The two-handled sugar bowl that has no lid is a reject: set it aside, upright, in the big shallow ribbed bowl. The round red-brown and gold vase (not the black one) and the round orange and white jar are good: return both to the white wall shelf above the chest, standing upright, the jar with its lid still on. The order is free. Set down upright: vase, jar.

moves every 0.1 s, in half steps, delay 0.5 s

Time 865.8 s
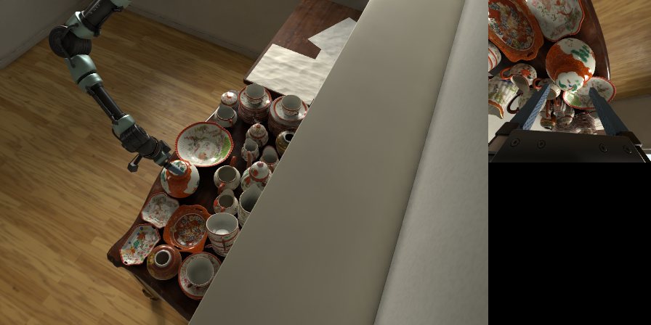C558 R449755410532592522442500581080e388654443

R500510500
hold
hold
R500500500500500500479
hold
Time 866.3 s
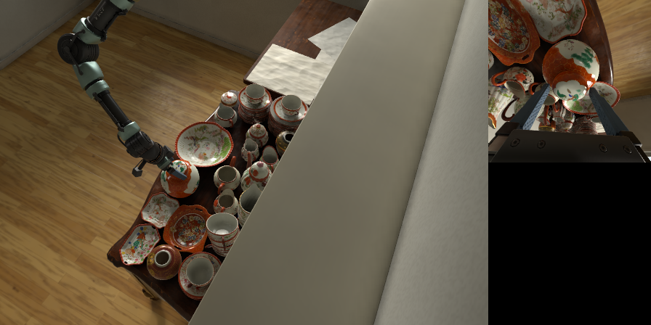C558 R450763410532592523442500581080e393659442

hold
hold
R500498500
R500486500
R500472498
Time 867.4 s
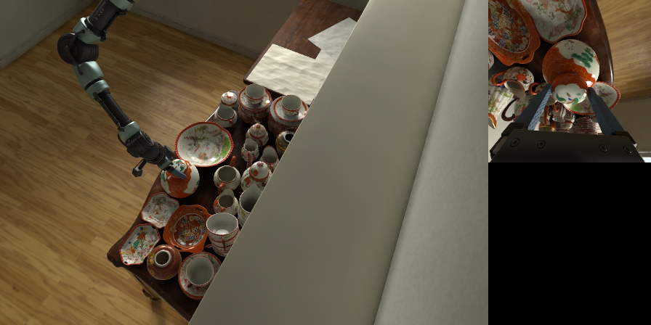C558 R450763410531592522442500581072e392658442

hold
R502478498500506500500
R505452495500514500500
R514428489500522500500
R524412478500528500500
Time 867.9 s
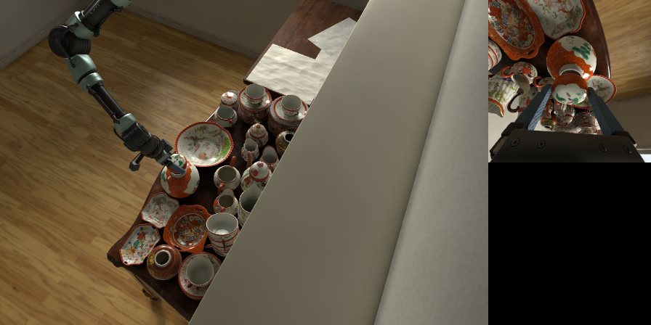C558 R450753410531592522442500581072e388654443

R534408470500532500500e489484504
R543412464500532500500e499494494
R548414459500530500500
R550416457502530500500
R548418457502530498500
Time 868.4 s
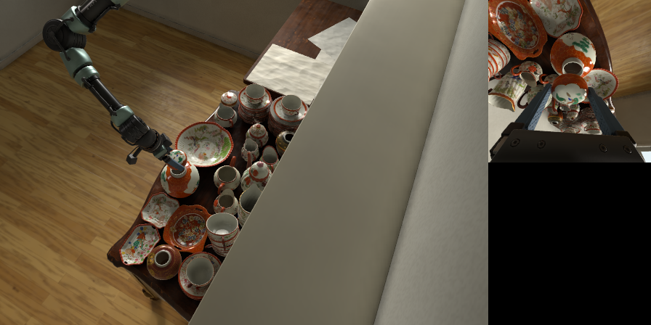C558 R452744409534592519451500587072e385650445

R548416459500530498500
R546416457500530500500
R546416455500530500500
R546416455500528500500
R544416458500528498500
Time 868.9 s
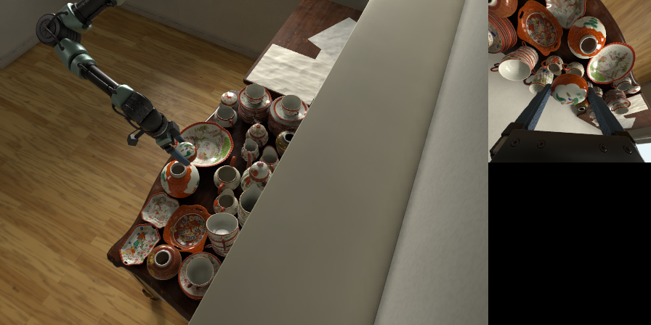C558 R464719399537593508478500598072e384646442

R544414458500528498500
R542414456500528500500
R540414457500528500500
R540414457500528500500e536450441
R540414457500526498500e539442445
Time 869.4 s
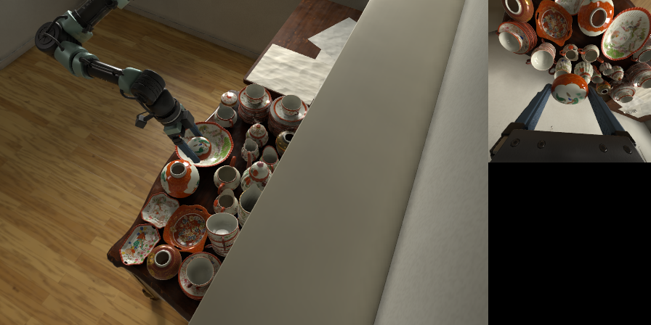C558 R476695386538593498506500600072e389643428

R537412455498526498500
R535412456498526500500
R537414455500526500500
R543420452500526498500e557434461
R550428448500528498500
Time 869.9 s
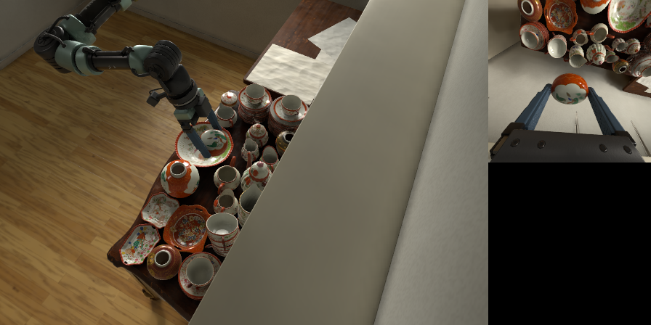C558 R488671374536593488533500594072e399633411

R561444440500528500500
R570464436498528500500
R576480435498528498500e590462479
R580494434498526498500
R580502434498526500500
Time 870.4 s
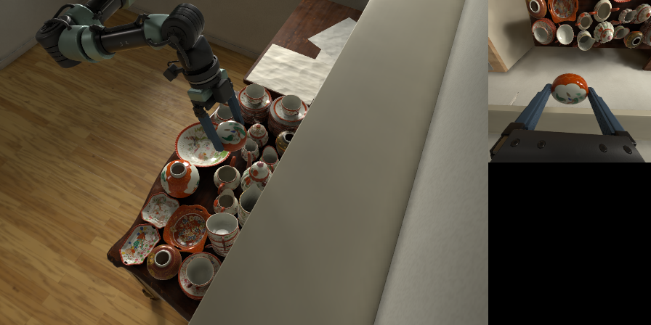C558 R499647362532593479555500583072e413616398

R579510438498524500500
R570520444498520500500
R555530453498516500500
R533538471498512498500
R513538485e511514502
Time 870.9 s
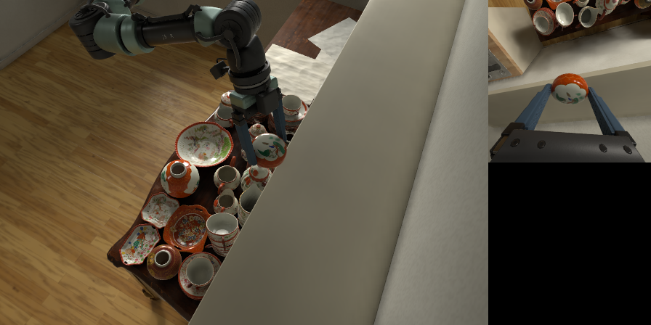C558 R518637344525593472576499566072e437604390

R501524494498500500500e502504498
R498508498
hold
hold
R500502500
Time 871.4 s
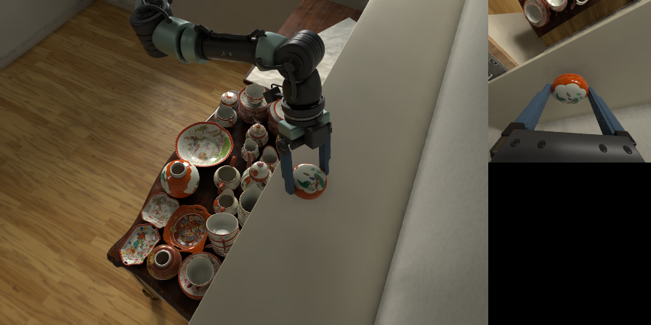C558 R535643331520593468586499551072e462604392

R500506500
R500508500
R500510500
R500510500
R500510500
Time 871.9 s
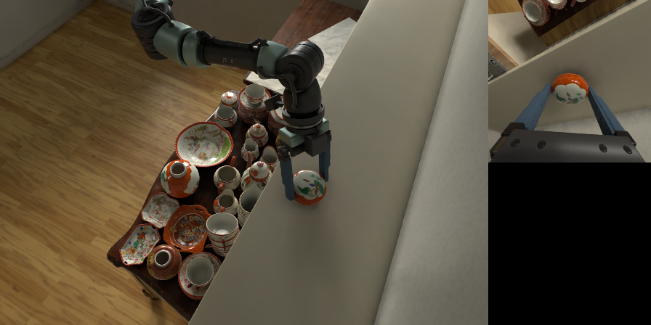C558 R536646330519592467586500550072e462604391

R498510500
R498512500
R498516500
R500500500
hold
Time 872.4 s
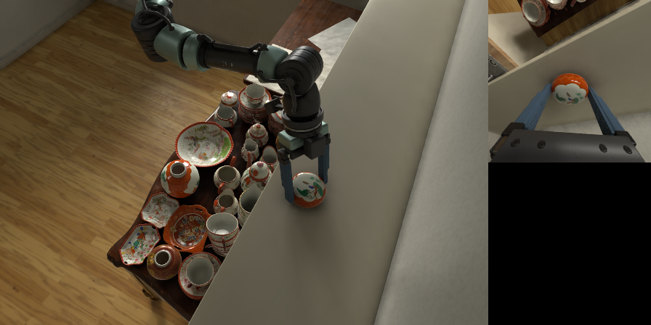C558 R536649330519592467586500551072e462606391

hold
hold
hold
hold
R500500500500500500510
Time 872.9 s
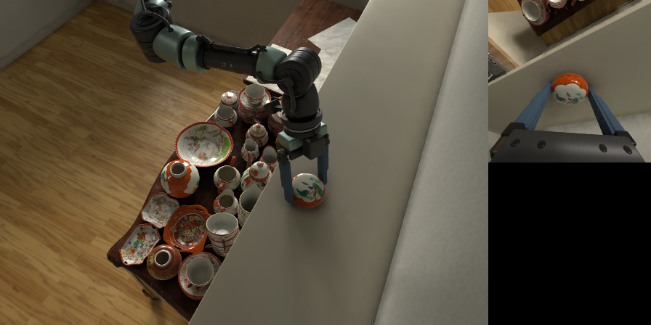C558 R536649330519592467586500550072e461606391

hold
hold
hold
hold
hold
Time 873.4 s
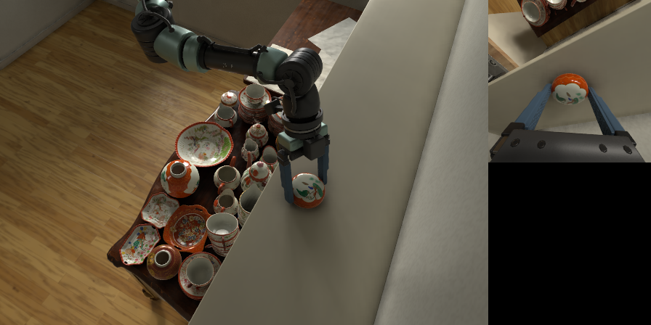C558 R536649330519592467586500551072e462606391

R489486515
R476472532
R459464546500494500500
R441466558502488502500
R427474561505482503500e410496499
R421484562505478503494e409500503
R419496562505476503500e406512510
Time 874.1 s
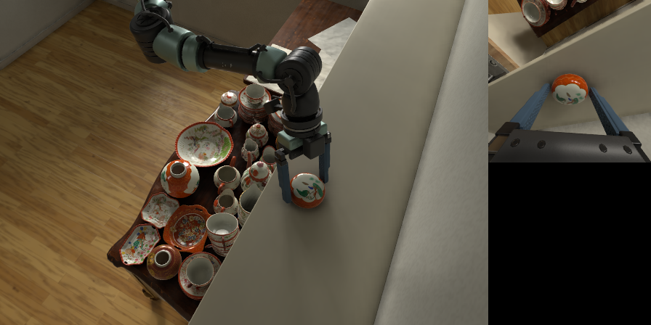C558 R535648331519592467586500551080e460606391

R419510562505476503500e411524515
R425532561503476503500e412536521
R434550555502474500500e418546528
R443568549502474498500e422558535
R452578543500476498500
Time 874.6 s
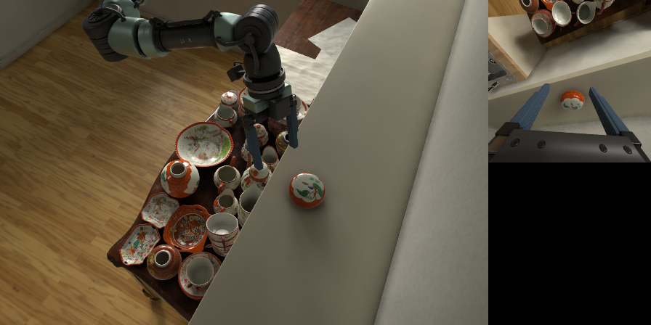C558 R518640347522593471579500561080e438605390

R456584542500478498500
R458584542500476498500
R456584542500474498500e446556555
R456582542500474498500
R454582543500474498500
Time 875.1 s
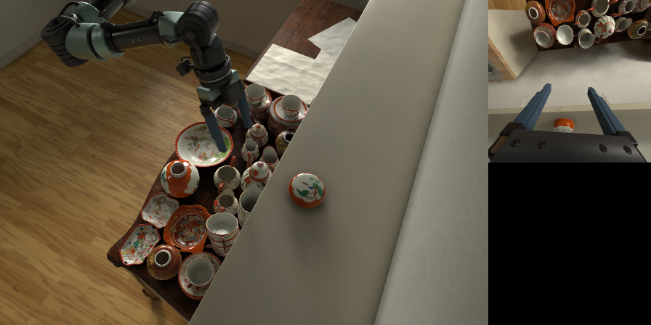C558 R499650363528593477563500578074e413616397

R454582543500474500500
R454582543500472500500e462532570
R454582543500470500500e464524569
R454582543500470500500e469520566
R452582541500470500500
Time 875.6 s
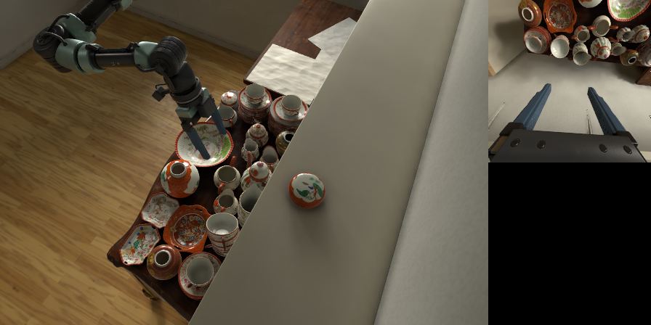C558 R487674375535592484543500590074e397634413

R452582543500470500500
R452582543500468500500
R452580543500466502500
R450580543500466502500
R450580543500466502500
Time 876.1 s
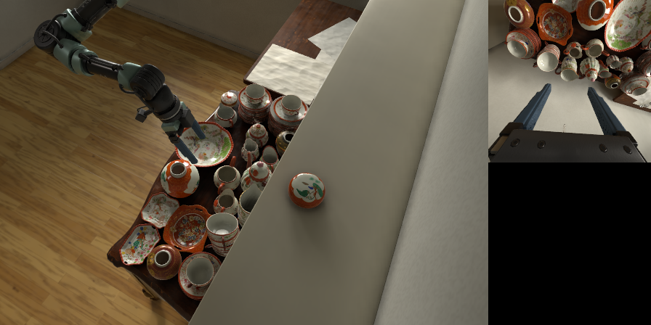C558 R474697387539592493517500599074e387644433

R452582543500464502500
R457584538500464500500
R464586532500464500500
R474586522498464502500
R485584514498468502500
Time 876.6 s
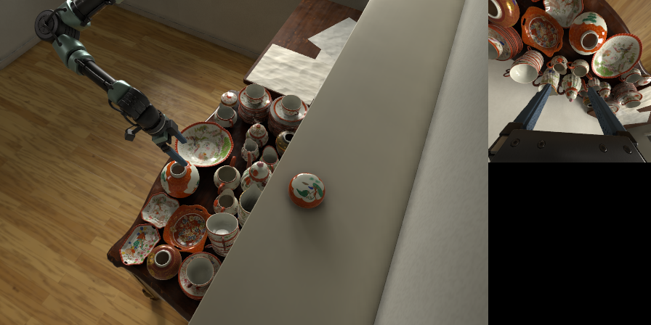C558 R462718398539592504489500599074e382646446

R491566508498476502500
R497544503498484502500
R498522500500492500500
hold
hold
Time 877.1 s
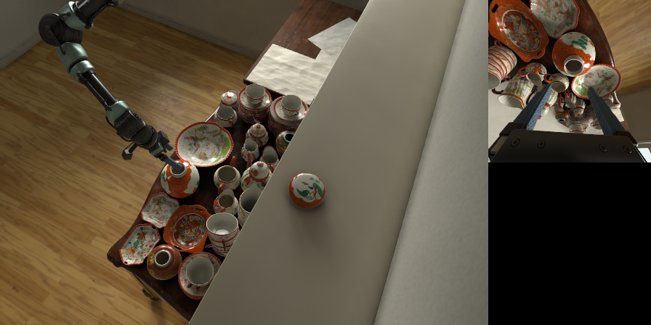C558 R450744409535592518453500588074e384649446

hold
R509512502
R514528507
R511536506
R504538501
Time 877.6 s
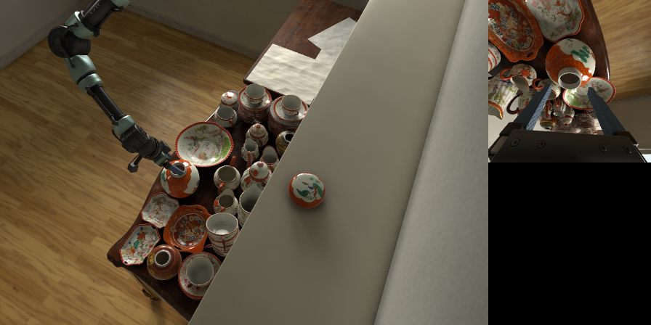C558 R449755410531592523442500581074e388653442

R500534500
R500524500
R500510500
R500502500
R500500500498500500468
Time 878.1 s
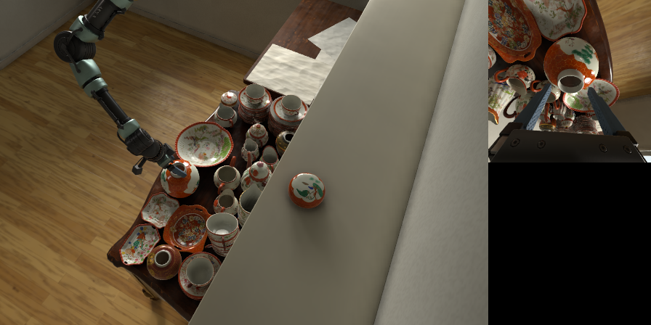C558 R451761411531592523442500581074e391656442

hold
hold
R502502498500500500500
R502500500
R502490500
